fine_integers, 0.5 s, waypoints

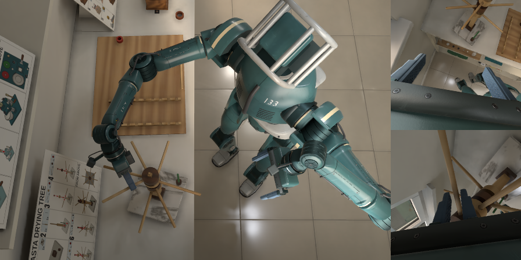R 621 -58 328, 14 68 -72, -14 -71 -69, 19. L 313 218 474, 46 -27 -85, -52 -85 -1, 110. Base. Camera 652 295 1614, -24 -26 -94, -76 65 1
62108,-5815,32785,-23643,2406,-1020,1922,31291,21805,47443,27820,-7895,8037,11000,0,0,0

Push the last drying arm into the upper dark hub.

61592,-7667,34559,-23661,2374,-1063,2362,31292,21809,47450,27820,-7895,8038,11000,-8,-6,3
